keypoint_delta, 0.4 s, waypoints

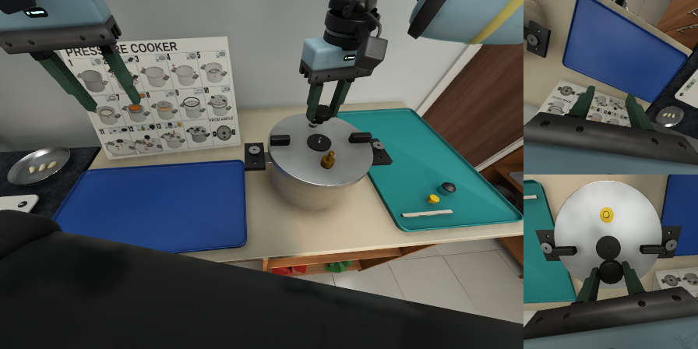R 124 211 317, 0 100 1, -97 0 -25, 39. L -241 152 266, 0 100 0, -96 0 -29, 56. Base. Camera 422, 0 80 60, 100 0 0

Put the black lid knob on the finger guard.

R506520478491500497509500503 L500501500501499500501499498 B500500500
